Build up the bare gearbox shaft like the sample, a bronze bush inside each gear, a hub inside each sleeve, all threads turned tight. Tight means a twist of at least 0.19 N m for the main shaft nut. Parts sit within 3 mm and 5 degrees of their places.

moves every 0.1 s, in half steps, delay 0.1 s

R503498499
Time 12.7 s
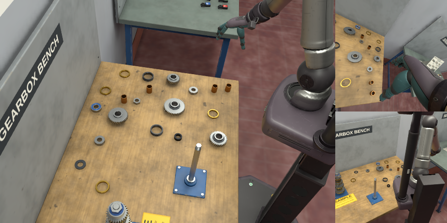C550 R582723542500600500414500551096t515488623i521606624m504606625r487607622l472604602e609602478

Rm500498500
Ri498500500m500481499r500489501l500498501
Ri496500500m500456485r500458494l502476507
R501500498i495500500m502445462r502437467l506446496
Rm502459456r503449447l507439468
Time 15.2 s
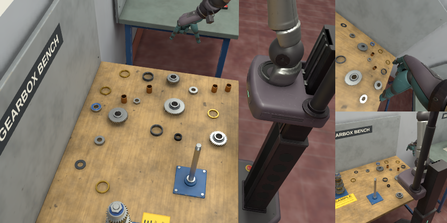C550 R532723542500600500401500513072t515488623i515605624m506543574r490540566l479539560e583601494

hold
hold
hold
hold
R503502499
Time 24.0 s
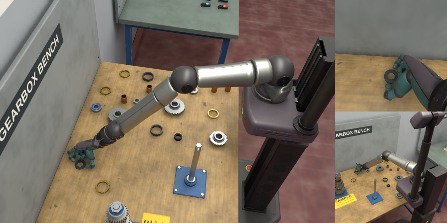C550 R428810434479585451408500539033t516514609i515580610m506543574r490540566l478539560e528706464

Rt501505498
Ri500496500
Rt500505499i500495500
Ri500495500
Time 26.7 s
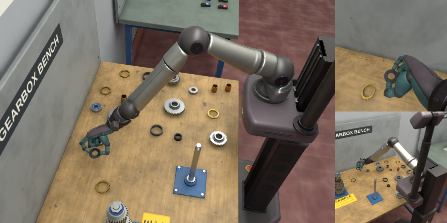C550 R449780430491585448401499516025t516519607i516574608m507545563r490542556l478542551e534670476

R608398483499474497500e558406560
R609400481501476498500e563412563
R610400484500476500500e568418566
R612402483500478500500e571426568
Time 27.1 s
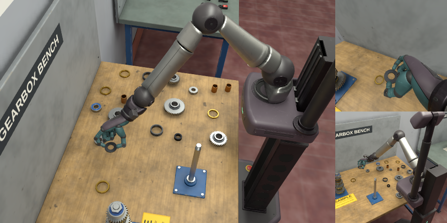C550 R466764427499585447400500502025t516519607i516574608m507545563r490542556l478542551e544653483

R614404484498478499500e573434573
R615408482499478497500e575444582
R617410483498478499500e573456592
R620414485500478500500e572472603
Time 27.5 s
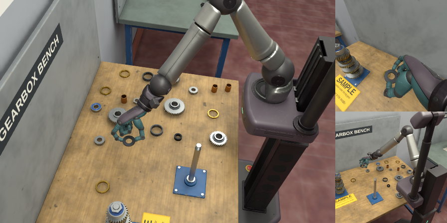C550 R484748424505585447400500490025t516519607i516574608m507545563r490542556l478542551e556641492

R625420486500476500500e568486612
R628428485500474500500e562500616
R632438485500472500500e554514613
R635452487500468500500e546524606
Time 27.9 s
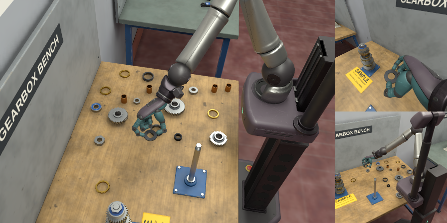C550 R503735422511585449402500478025t516519607i516574608m507545563r490542556l478542551e568636507

R639472489500466500500e534536599
R641498490498462499500e515546588
R635522492498460499500e497552575
R618542493498460499500e476554556
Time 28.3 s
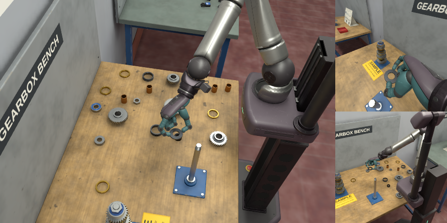C550 R525730420520585452408500461025t516519607i516574608m507545563r490542556l478542551e576639522

R595554496498464499500e466552538
R565552497498472499500e460546520
R538544499500480500500e466536510
R517526499e476524505
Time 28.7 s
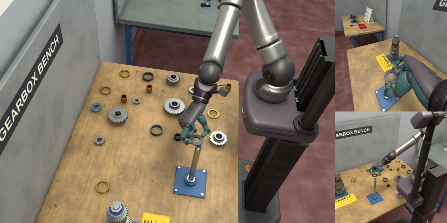C550 R542737419530585456418500443025t516519607i516574608m507545563r490542556l478542551e572646528

Re487512502
Re495506501
Re499502502
Re500502500
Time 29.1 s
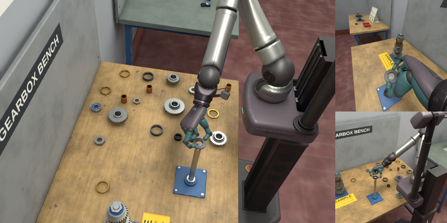C550 R544741419532585458420500440025t516519607i516574608m507545563r490542556l478542551e569648529

Re500500500
Re500500500
Re500500500
hold
R502504501498500499500
R502512501498500496500
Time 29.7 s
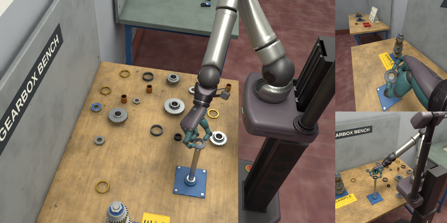C550 R544741419532585458420500440025t516519607i516574608m507545563r490542556l478542551e569649529

R502524501
R502530501
R502540501
R504546500
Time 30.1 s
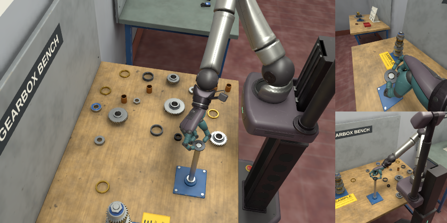C550 R544745419533584457420501440025t516519607i516574608m507545563r490542556l478542551e567649527

R504562500500500500500
R502578501
R500600504
R498618503
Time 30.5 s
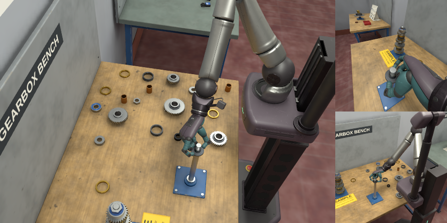C550 R544755418534584457421501439024t516520606i516574608m507545563r490542556l478542551e563641509

R500628504
R500632504
R501634503
R501632503
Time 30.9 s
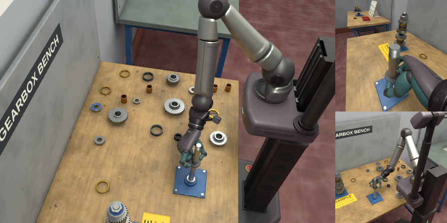C550 R544775418534583457420501439024t517519607i516573608m507545563r490542556l478542551e547652497

R502624504
R502612504
R502590504
R502566504
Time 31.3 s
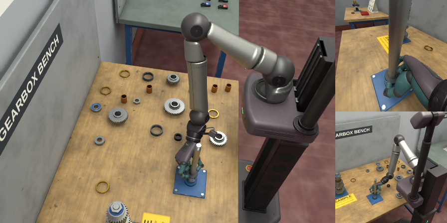C550 R544795418534584457420501439024t517520607i517573608m507545563r490542556l478542551e535671491

R502540504
hold
hold
R501498503
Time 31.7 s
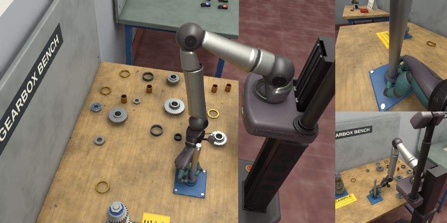C550 R544803419533584457420501439024t517520606i517573608m507545563r490542556l478542551e531680490

hold
hold
Ri501493498r500501500
Rt500503504i500498506m500500501
Rt500495513i498513515m500499504r500500502l500500501
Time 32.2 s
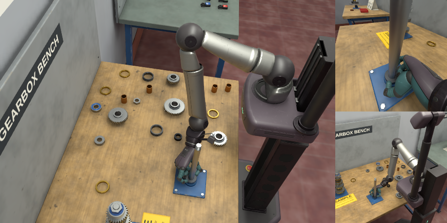C550 R544803419533584457420501439024t517520607i517573608m507545563r490543556l478542551e531680490

Rt499480517i497527516m500498507l501498502
Rt498471512i499528508m499499509r500499505l501497504
Rt498476504r500498507l501497505
Rt499487499i501506499m500501505l500499506
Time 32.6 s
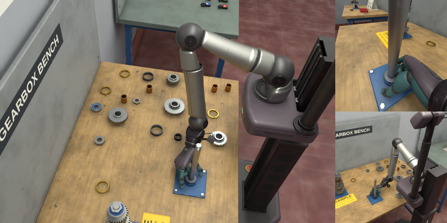C550 R544803419533584457420501440061t516496625i514602625m506543571r490542560l478539554e531680490

Rt500495498r500499504
Rt500498499r500500502
R500492504t499511501i500493501r500500502
R493476512t499517501i500488501
